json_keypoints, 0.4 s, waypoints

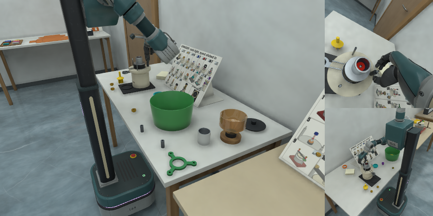R 334 206 928, -1 0 -100, 33 95 0, 26, tips 15 26 124, 23 67 126, 7 67 125, -10 39 65, -22 39 58. Base. Camera -179 -1136 1333, 36 80 -48, 90 -43 -4
{"arm": {"points": [334.4, 205.9, 1048.2, 326.3, 183.9, 928.3, 341.3, 227.3, 928.1], "thumb": [15.0, 26.3, 124.5], "index": [23.4, 67.5, 125.6], "middle": [6.5, 67.0, 125.0], "ring": [-9.8, 39.3, 64.6], "little": [-21.6, 39.2, 58.3]}, "base": [0.0, 0.0, 0.000]}

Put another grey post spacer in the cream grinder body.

{"arm": {"points": [372.9, 144.8, 1077.7, 359.2, 121.7, 957.9, 385.9, 166.2, 957.5], "thumb": [15.0, 23.6, 124.5], "index": [23.4, 70.2, 124.8], "middle": [6.5, 70.4, 125.0], "ring": [-9.8, 40.3, 65.6], "little": [-21.3, 39.3, 58.4]}}
